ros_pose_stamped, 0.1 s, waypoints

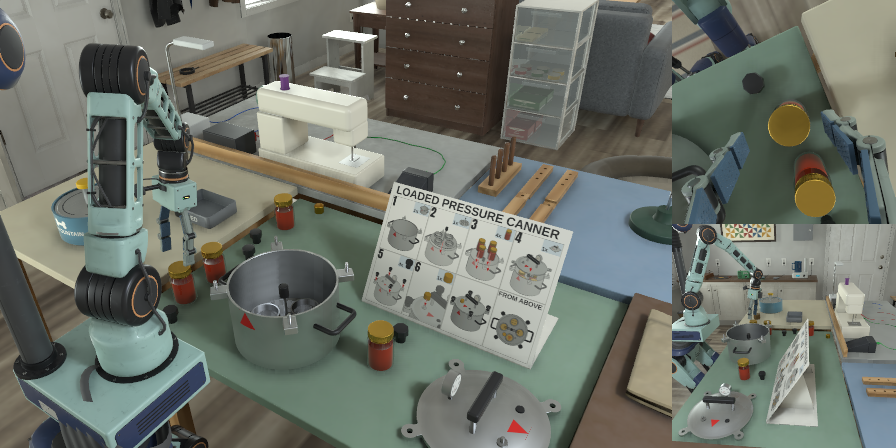R 322 214 908, -17 1 -99, 16 99 -2, 84. Base. Camera -410 -775 1692, 69 49 -53, 56 -83 -4
pose: {position: {x: 0.3216, y: 0.2138, z: 0.9084}, orientation: {x: -0.080, y: -0.993, z: 0.001, w: 0.086}}
gripper: {position: 0.0842}
base: {forward: 0.0000, left: 0.0000, turn_left: 0.000}

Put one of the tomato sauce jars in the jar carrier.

pose: {position: {x: 0.3216, y: 0.2161, z: 0.9052}, orientation: {x: -0.081, y: -0.993, z: -0.003, w: 0.084}}
gripper: {position: 0.0837}
base: {forward: 0.0001, left: 0.0004, turn_left: 0.001}
